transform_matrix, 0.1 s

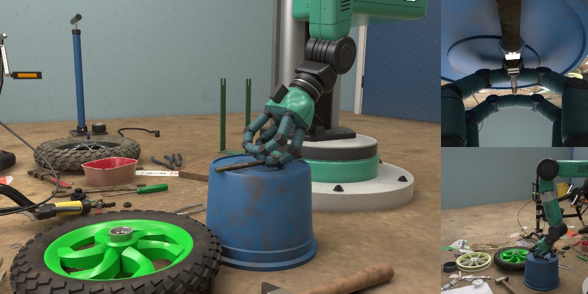R 295 -412 171, 3 -65 -76, 100 5 0, 4, tips 18 -11 130, 18 9 130, -18 6 129, -18 -5 130. Camera 907 -791 330, -88 44 -18, 45 90 0
matrix: -0.040 0.999 0.032 0.295 0.762 0.051 -0.646 -0.412 -0.647 -0.001 -0.763 0.171; gripper: 0.004; thumb: 0.018 -0.011 0.130; index: 0.018 0.009 0.130; middle: -0.018 0.006 0.129; ring: -0.018 -0.005 0.130

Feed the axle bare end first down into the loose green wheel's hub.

matrix: -0.040 0.999 0.032 0.295 0.761 0.051 -0.647 -0.412 -0.648 -0.001 -0.762 0.173; gripper: 0.000; thumb: 0.018 -0.006 0.128; index: 0.018 0.000 0.126; middle: -0.018 0.000 0.126; ring: -0.018 0.001 0.126
